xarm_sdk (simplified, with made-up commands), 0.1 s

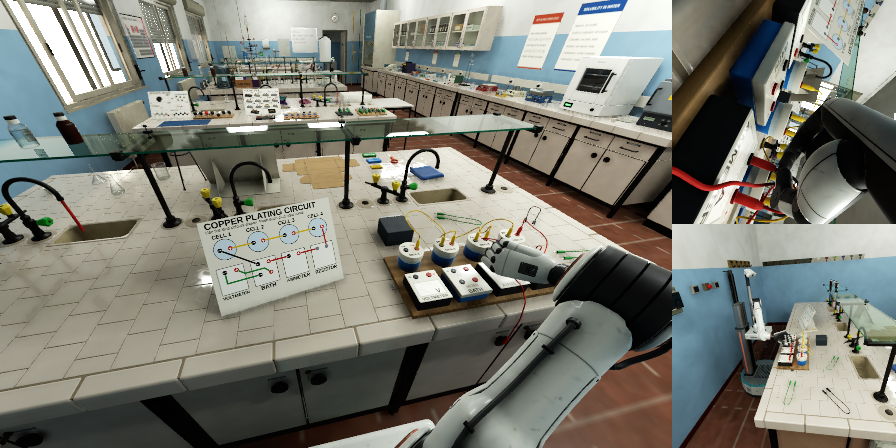R 554 -513 1014, 88 -31 -36, 35 94 3, 0, tips 24 57 155, 26 75 157, 9 64 89, -14 61 80, -31 59 72. Base. Camera 27 138 1599, 80 -15 -58, -18 -98 0
arm.set_servo_cartesian([553.6, -513.3, 1014.0, 174.6, 69.1, 154.7])
arm.set_gripper_position(0)
arm.move_thumb(24.1, 57.4, 154.9)
arm.move_index(26.4, 74.6, 157.2)
arm.move_middle(9.5, 63.9, 89.3)
arm.move_ring(-14.3, 60.9, 79.5)
arm.move_little(-31.1, 59.0, 72.5)
base.move(0.0, 0.0, 0.0)

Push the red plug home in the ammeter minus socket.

arm.set_servo_cartesian([553.7, -513.4, 1013.6, 174.6, 69.1, 154.7])
arm.move_thumb(24.6, 52.4, 153.4)
arm.move_index(25.9, 80.6, 155.7)
arm.move_middle(9.5, 61.8, 95.9)
arm.move_ring(-14.2, 56.4, 86.1)
arm.move_little(-29.1, 55.5, 78.5)
base.move(0.1, 0.1, 0.0)
